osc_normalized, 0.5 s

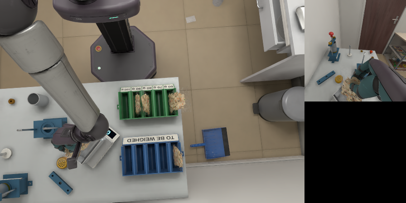R 597 -108 296, 47 -15 -87, -31 -95 0, 4, tips 15 39 124, 20 59 125, 4 59 125, -13 55 122, -28 56 109. Base. Camera 522 196 1037, -10 1 -99, 6 100 0

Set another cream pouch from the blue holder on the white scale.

[0.025, -0.018, -0.191, 0.000, 0.002, 0.015, 1.00, 0.000, 0.000, 0.000, 0.000, 0.000, 0.000, 0.000, 0.000, 0.000, 0.000, 0.000, 0.000, 0.000, 0.000, 0.000, 0.000, 0.000, 0.000]
